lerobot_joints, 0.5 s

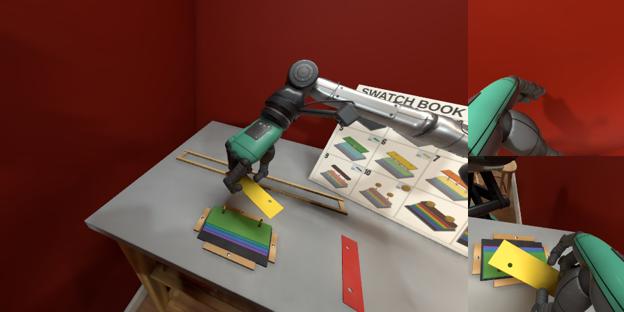R joints 135 62 -100 109 138 -81 -63, 454 -158 75, -5 0 -100, -32 95 2, 22, tips 16 21 107, 18 71 108, 6 45 63, -10 43 56, -22 42 50. L joints 123 127 -8 129 125 -94 110, 238 329 386, 80 -48 -36, -48 -87 10, 96, tips 15 12 123, 21 -106 124, 4 -106 125, -13 -107 122, -28 -104 102. Torso joints 77. Base. Head -20 14. Camera 257 -32 307, 75 -33 -57, -32 -94 13
{"right_j1.pos": 134.9, "right_j2.pos": 62.4, "right_j3.pos": -100.0, "right_j4.pos": 108.6, "right_j5.pos": 138.3, "right_j6.pos": -81.0, "right_j7.pos": -62.7, "right_grip.pos": 23, "right_thumb_x.pos": 16.1, "right_thumb_y.pos": 21.2, "right_thumb_z.pos": 106.9, "right_index_x.pos": 17.7, "right_index_y.pos": 71.1, "right_index_z.pos": 107.5, "right_middle_x.pos": 6.2, "right_middle_y.pos": 44.5, "right_middle_z.pos": 63.1, "right_ring_x.pos": -9.7, "right_ring_y.pos": 43.2, "right_ring_z.pos": 55.8, "right_little_x.pos": -22.2, "right_little_y.pos": 42.0, "right_little_z.pos": 50.4, "left_j1.pos": 122.9, "left_j2.pos": 127.3, "left_j3.pos": -8.1, "left_j4.pos": 128.9, "left_j5.pos": 124.9, "left_j6.pos": -93.8, "left_j7.pos": 110.1, "left_grip.pos": 100, "left_thumb_x.pos": 15.1, "left_thumb_y.pos": 12.0, "left_thumb_z.pos": 123.1, "left_index_x.pos": 21.1, "left_index_y.pos": -105.6, "left_index_z.pos": 124.2, "left_middle_x.pos": 4.0, "left_middle_y.pos": -106.2, "left_middle_z.pos": 125.3, "left_ring_x.pos": -12.6, "left_ring_y.pos": -106.9, "left_ring_z.pos": 121.5, "left_little_x.pos": -28.1, "left_little_y.pos": -104.4, "left_little_z.pos": 102.2, "t1.pos": 76.7, "forward.pos": 0.0, "left.pos": 0.0, "turn_left.pos": 0.0, "pan.pos": -20.1, "tilt.pos": 14.3}

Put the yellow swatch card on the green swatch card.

{"right_j1.pos": 130.2, "right_j2.pos": 51.5, "right_j3.pos": -99.2, "right_j4.pos": 107.2, "right_j5.pos": 140.8, "right_j6.pos": -90.8, "right_j7.pos": -83.7, "right_grip.pos": 7, "right_thumb_x.pos": 15.8, "right_thumb_y.pos": 27.3, "right_thumb_z.pos": 104.7, "right_index_x.pos": 18.7, "right_index_y.pos": 63.2, "right_index_z.pos": 104.2, "right_middle_x.pos": 6.3, "right_middle_y.pos": 44.6, "right_middle_z.pos": 63.1, "right_ring_x.pos": -9.9, "right_ring_y.pos": 42.5, "right_ring_z.pos": 55.5, "right_little_x.pos": -21.9, "right_little_y.pos": 42.1, "right_little_z.pos": 50.3, "left_j1.pos": 122.9, "left_j2.pos": 127.3, "left_j3.pos": -8.0, "left_j4.pos": 128.9, "left_j5.pos": 124.9, "left_j6.pos": -93.8, "left_j7.pos": 110.1, "left_grip.pos": 100, "left_thumb_x.pos": 15.0, "left_thumb_y.pos": 12.0, "left_thumb_z.pos": 123.1, "left_index_x.pos": 21.1, "left_index_y.pos": -105.6, "left_index_z.pos": 124.2, "left_middle_x.pos": 4.0, "left_middle_y.pos": -106.2, "left_middle_z.pos": 125.3, "left_ring_x.pos": -12.6, "left_ring_y.pos": -106.9, "left_ring_z.pos": 121.5, "left_little_x.pos": -28.1, "left_little_y.pos": -104.4, "left_little_z.pos": 102.2, "t1.pos": 76.8, "forward.pos": 0.1, "left.pos": 0.1, "turn_left.pos": 0.0, "pan.pos": -19.9, "tilt.pos": 14.3}
